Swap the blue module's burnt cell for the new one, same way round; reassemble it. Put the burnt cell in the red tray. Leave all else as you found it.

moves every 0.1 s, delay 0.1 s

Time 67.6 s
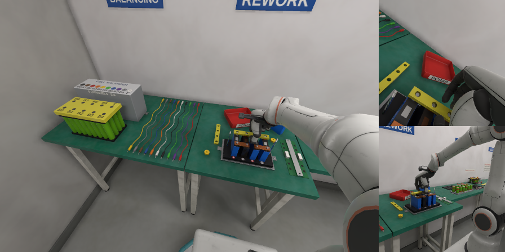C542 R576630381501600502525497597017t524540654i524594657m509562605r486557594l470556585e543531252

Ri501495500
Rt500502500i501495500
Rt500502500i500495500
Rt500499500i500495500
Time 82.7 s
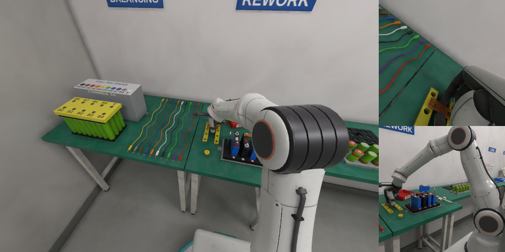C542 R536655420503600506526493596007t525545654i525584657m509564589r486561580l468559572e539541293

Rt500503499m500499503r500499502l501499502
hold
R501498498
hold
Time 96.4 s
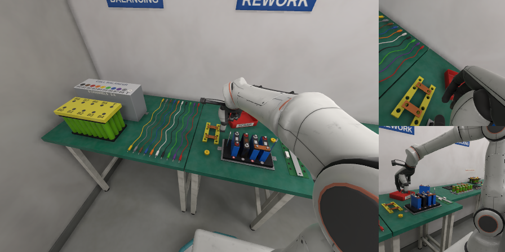C542 R543623392500600498525502597017t524540654i524594656m509562605r486557594l470555585e543532261

R539481473500499500500
R541487472
R540496473500499499500
R534503477
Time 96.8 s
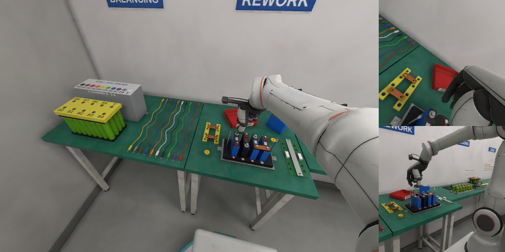C542 R559616380500600499523501597017t524540654i524594656m509562605r486557594l470555585e543531248

R525510483
R513513490
R505513495
hold
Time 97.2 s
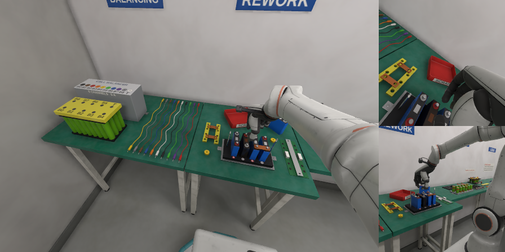C542 R568620374500600499523501597017t524540654i524594656m509562605r486557594l470555585e541532243

hold
hold
hold
hold
R500500500
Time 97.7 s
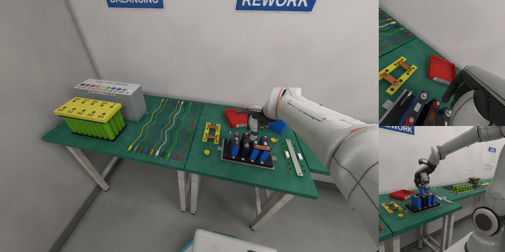C542 R568621374501600499523501597017t524540654i524594656m509562605r486557594l470555585e541532243

hold
R500500500
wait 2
Rt500499502i500502503m500500502
Rt500490512i498513514m499501513
Rt500472521i500531521m498520549
Rt499456518i504544515m497551565
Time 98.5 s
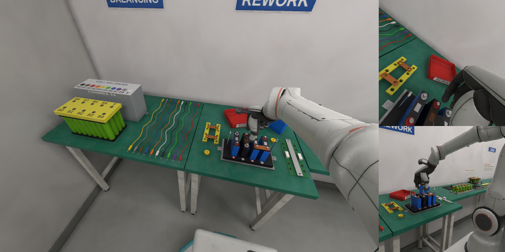C542 R568621374501600499523501597022t524537659i523599663m508562610r486557594l470555585e541532244

Rt499458508i510536505m499581552
Rt498475500i505518500m501556523
Rt498490498i506507499m503533502
Rt499496499m502513499
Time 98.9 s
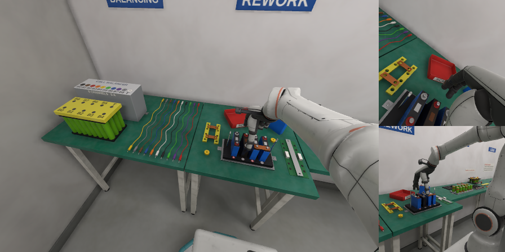C542 R568621374501600499523501597132t523488676i531647678m507636679r486557594l470555585e541532244

hold
hold
R500504500t500509502i500492501m500494500
R500509500501500500500t500510501m500490499
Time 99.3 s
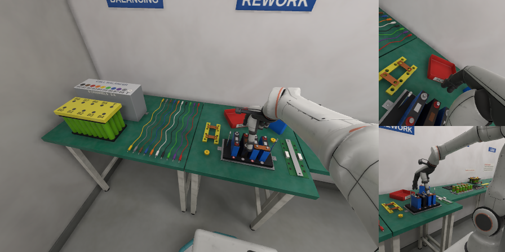C542 R568621374501600499523501597136t522484675i534649677m508648678r486557594l470555585e541532244

R500512500i500493501m500496500
R500512499t499501500i500499500m501500500
R500514499t500507501i500495500m500496500r500500499l500500499
R501515500t500501500i500499500m500498500r499500500l501500500
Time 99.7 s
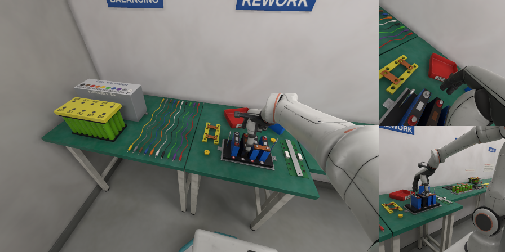C542 R568626374501600499523500597126t522494676i534640678m509642678r486557594l470555585e541532245

R501513500t500505500i500499500m500498500r500500499
R500511499t500497499i500501500r500500501l500500501
R500506499
hold
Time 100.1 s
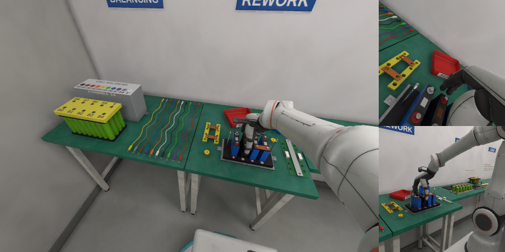C542 R568632374501600499523501597119t522498677i534638678m509639678r486557594l470555584e542531247

hold
Rt500504500i500498500m500497500
Rt500507500i500496500m500495500
Rt500507500i500496500m500495500
Rt500506500i500496500m500495500
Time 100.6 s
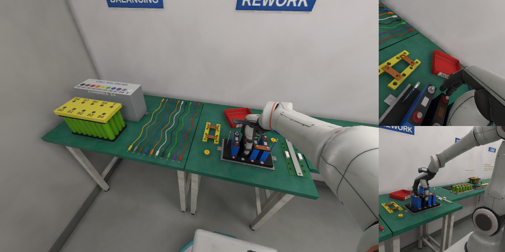C542 R568633374501600500523500597113t522501676i533635678m509635678r486557594l469555585e542531247

Rt500501500i500496500m500495500
Ri500496500m500495500
Ri500496500m500495500
Ri500496500m500495500
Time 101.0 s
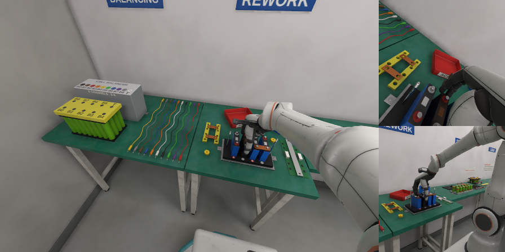C542 R568633374501600500523500597106t522502676i533630678m509629678r486557594l469555585e542531247

Ri500496500m500495500
Ri500496500m500495500
Ri500496500m500495500
Ri500496500m500495500
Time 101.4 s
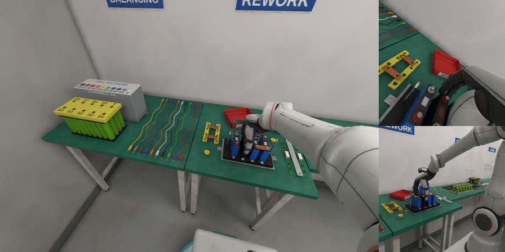C542 R568633374501600500523500597101t522502676i533625678m509622678r486557594l469555585e542531247

Ri500496500m500495500
Ri500496500m500501500
R500500499i500496500m500501500
Rt500507501i500499500m500497500r500500499l501500499
Rt500520501i500493500m500491499r500500496l501501497
Rt501532499i499487499m500485497l501501496
Rt501535498i499484499m500484497r500500496l501501496
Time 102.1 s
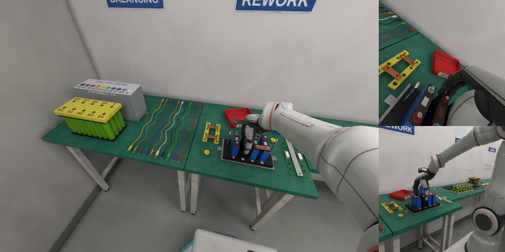C542 R568633374501600500523500597096t522503677i533620678m509620678r486557593l470556584e542531247

Ri499483499m500483497r500500496l501501496
Rr500500496
Rr500501496l500501497
Rr500501496l500501497
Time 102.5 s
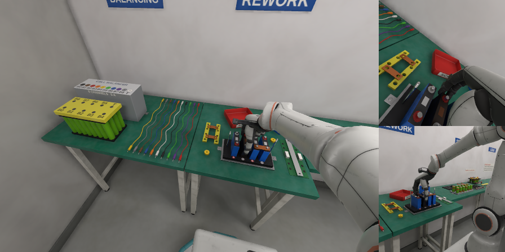C542 R568633374501600499523500597094t522505677i534620678m509620678r486557587l470557578e542531247

R500498500
R500493500r500501496l500501497
R500486500
R501480500
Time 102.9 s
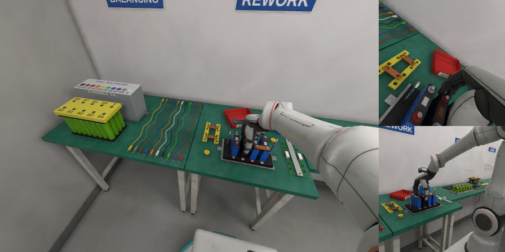C542 R568632374501600499523501597094t522505677i534620678m509620678r486558583l470558575e542531247

R501478501t502534498r499502498l500501498
R502481509
R504486520
R507489533
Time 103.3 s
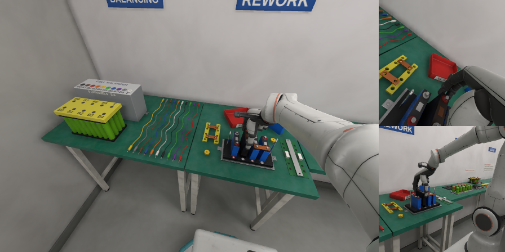C542 R568624376501600500523500597094t522505677i534620678m509620678r486560580l469560572e542531246

R509490542
R509490547
R509491549
R510491550
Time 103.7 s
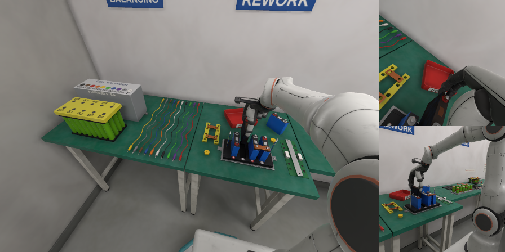C542 R572621393500600498523501597094t522505677i534620678m509620678r486560580l469560572e545532262

R510493549
R510493551
R509494549
R509494549
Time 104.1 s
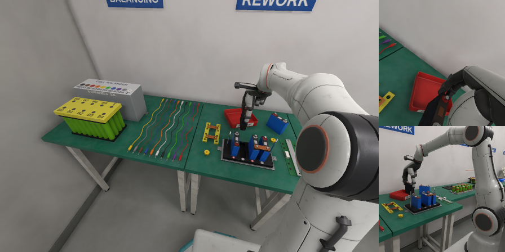C542 R576619415500600498523502597094t522505677i534620678m509620678r486560580l469560572e550537283

R509496548
R509498542
R507500535
R505503522
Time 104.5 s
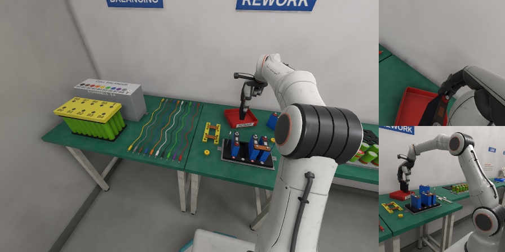C542 R580618435500600498523502597094t522505677i534620678m509620678r486560580l469560572e554548302

R502506510
R501503503
R500499500
hold
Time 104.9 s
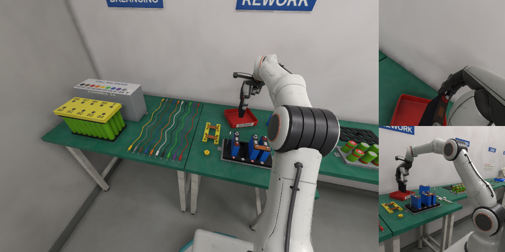C542 R581621442501600499523501597094t522505677i534620678m509620678r486560580l469560572e555552308

hold
hold
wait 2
R501496498
hold
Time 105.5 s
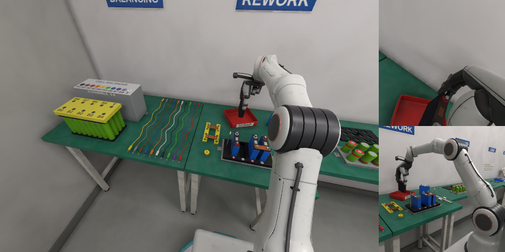C542 R581621442501600500523500597094t522505677i534620678m509620678r486560580l469560572e555552307

hold
hold
R500505499
R500512499
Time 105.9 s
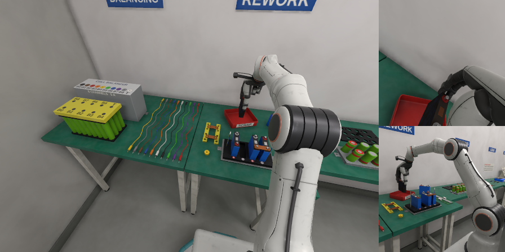C542 R581621442501600500523500597094t522505677i534620678m509620678r486560580l469560572e555552307

R500518499
R500519499
R500518499
R500515498
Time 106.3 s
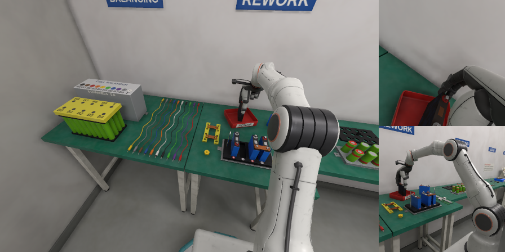C542 R581630442501600499523500597094t522505677i534620678m509620678r486560580l469560572e555553308

R500507499
hold
R500497499
hold
R500499499t502525499i499488499m499487498r500501499
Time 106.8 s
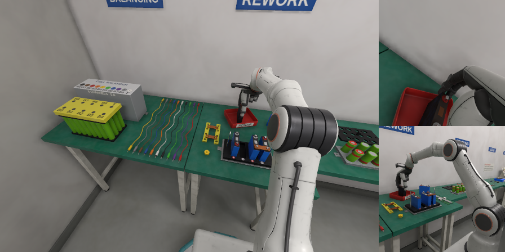C542 R581633442501600499523500597094t522505677i534620678m509620678r486560580l469560572e556553308

Rt501509501i500496500m500496500
Rt500499500i500501500m500501500r500499500
Rt500499500i500501500m500501500r500499500
Rt500499500i500502500m500502500
Rt500498500i500502500m500502500
Rt499495500i500507500m500507500r500500502l500499502
Rt499490500i500514500m500514500r500499505
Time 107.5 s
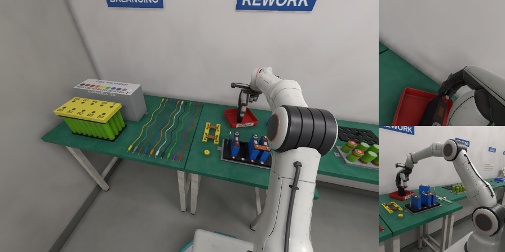C542 R581633442501600500523500597100t522502677i534623678m509623678r486560580l469560572e556553309

Ri500513500m500514500l501497507
Rt500497500r500498509l501498504
Rt500502500l501498507
Rr500499506l501499506
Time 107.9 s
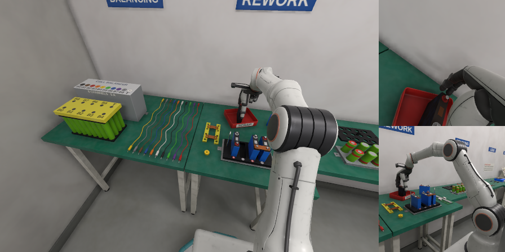C542 R581633442501600500523500597124t521492677i534637678m509638678r486558586l469557578e556553309

Rl501499505
Rr500500503
Rl500500501
R500497499
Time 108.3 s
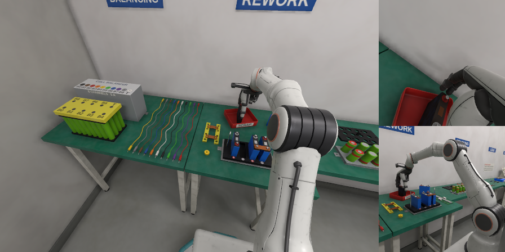C542 R581633442501600499523500597122t521495677i534638678m509639678r486557593l470555584e556553309

R500488499
R500478498
R501475498
R504479497500499500500
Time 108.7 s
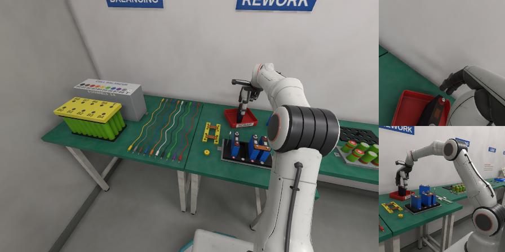C542 R581628442501600500523500597122t521495677i534638678m509639678r486557594l470555584e555552308

R514485492500494500500
R526488486500489500500
R537490481500484500500
R545492478499481500500
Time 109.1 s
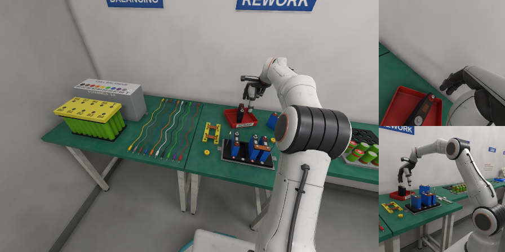C542 R589622438501600500511500599122t521495677i534638678m509639678r486557594l470555584e558551306

R548494476499481501500
R549496475500481501500
R549497474500481501500
R548499475499481501500
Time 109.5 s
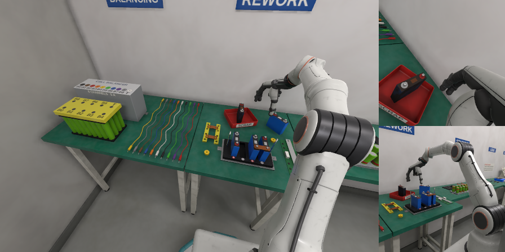C542 R609619428502600500482500598122t521495677i534638678m509639678r486557594l470555584e569553304

R542502478499482501500
R535504481499485501500
R523508487499491500500
R511510493
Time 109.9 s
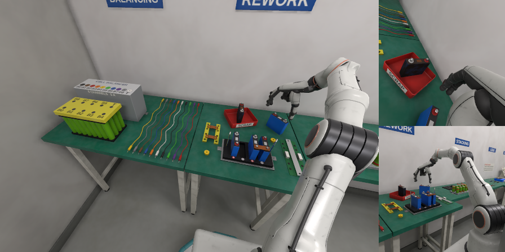C542 R626620420501600500459500591122t521495677i534638678m509639678r486557594l470555584e582563307

R504508497
hold
hold
hold
R499499499
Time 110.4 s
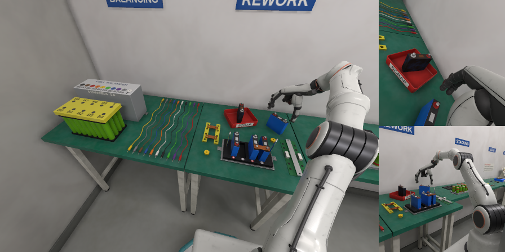C542 R628623419501600499458501591122t521495677i534638678m509639678r486557594l470555584e584565308

hold
R498499499
hold
hold
hold
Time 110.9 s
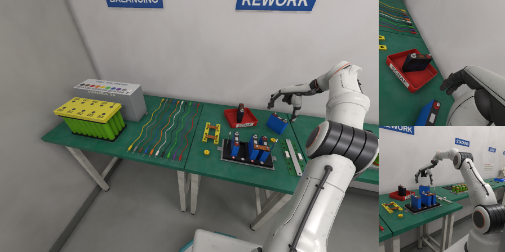C542 R627623419501600499458501591122t521495677i534638678m509639678r486557594l470555584e584565308

R500504499500498500500
R501509499500497500500
R501512499500497500500
R500511499500497500500
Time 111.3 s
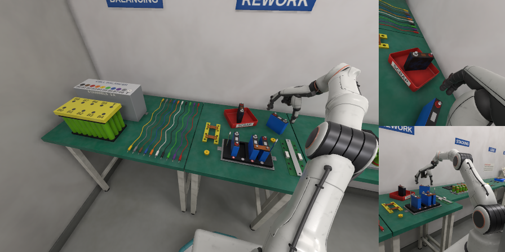C542 R628626418501600499455501589122t521495677i534638678m509639678r486557594l470555584e584566308

R500513499
R500514499
R499514498
R499511498
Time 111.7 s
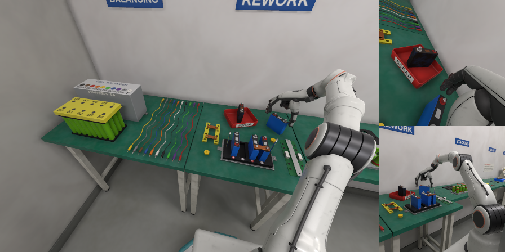C542 R628632418501600499453501588122t521495677i534638678m509639678r486557594l470555584e585567309

R499505499
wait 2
Rt500503500i500498500m500498500
Rt500505500i500496500m500495500
Rt500505500i500496500
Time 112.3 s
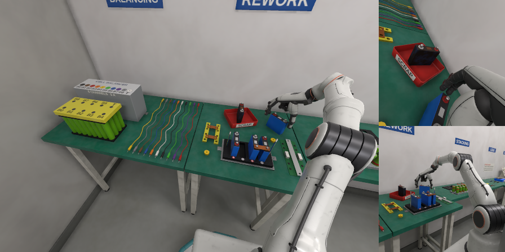C542 R628634418501600499453501588121t521495677i534637678m509638678r486557594l470555584e585567309

Rt500505500i500496500m500495500
Rt500504500i500496500m500495500
Rt500504500i500496500m500495500
Rt500499500i500496500m500495500
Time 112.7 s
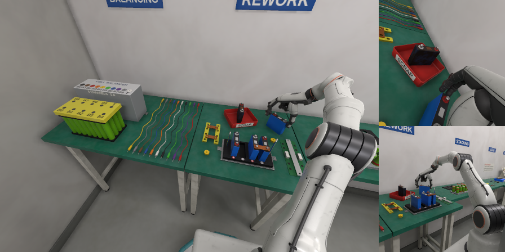C542 R628634418501600499453501588108t522502677i534631678m509632678r486557594l470555584e585567309

Ri500496500m500495500
Ri500496500m500495500
Ri500496500m500495500
Ri500496500m500495500
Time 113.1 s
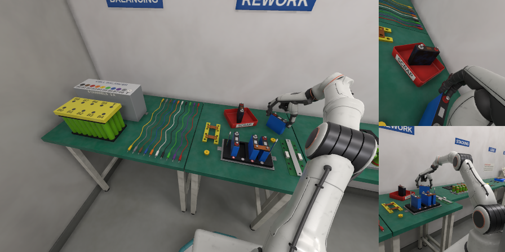C542 R628634418501600499453501588103t522501677i534626678m509625678r486557594l470555584e585567309

Ri500496500m500495500
Ri500495500m500495500
R500499499i500495500m500500499
Ri500501500m500499500
Rt500512501i499496500m500494499r500500498l501500499
Rt500525500i499489499m500488498r500500496l501501496
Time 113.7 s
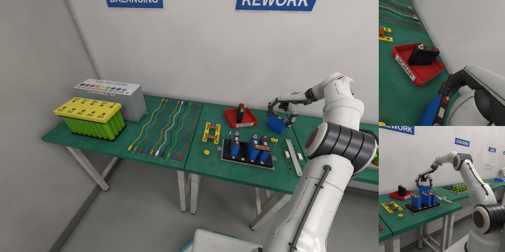C542 R628634418501600499453501588099t522501677i534621678m509621678r486557594l470555584e585567309

Rt501533499i499484499m500483497r500500496
Rr500500496l501501496
Rt501532498i499483499m499482497r500500496l501501497
Rr500500496l500501497
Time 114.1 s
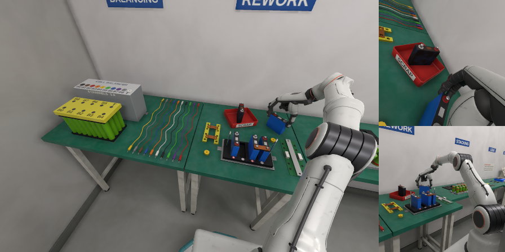C542 R628635418501600499453501588094t522504677i534620678m509620678r486557589l470557580e585567309

Rr500501496l500501497
Rr500501496l500501497
hold
Rt501533499r499501496l500501497
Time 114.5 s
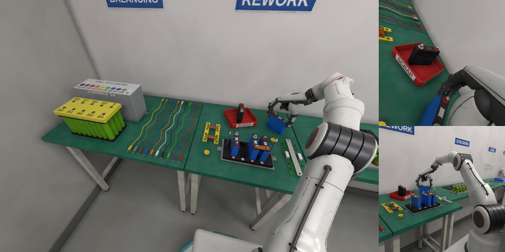C542 R628635418501600499453501588094t522504677i534619678m509619678r486558584l470558575e585567309

R498495499
R496487498
R491477494500502500500m500484497r500502499l500501499
R483470487500506500500
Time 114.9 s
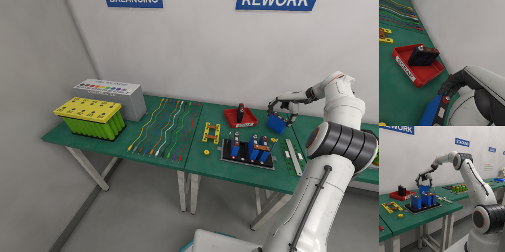C542 R627632418501600499454501589094t522503677i534619678m509619678r486559581l469559573e584566308

R475465481500510500500
R469463477500511500500r499502499
R466462474500512500500
R466465474500512500500
